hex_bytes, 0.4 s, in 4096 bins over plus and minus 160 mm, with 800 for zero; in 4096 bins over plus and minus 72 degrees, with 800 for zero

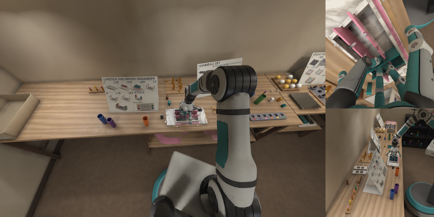R 176 815 497, -3 100 -4, -100 -3 -7, 2, tips 0 -8 147, 89 -29 145, 6 8 146, -6 7 147, -99 -32 140. Base. Camera 1676, 0 83 55, 100 0 0

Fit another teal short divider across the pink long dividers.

7FC8067F7800800800F7080077583580080080084785A8347BD86E83E800800800800800800
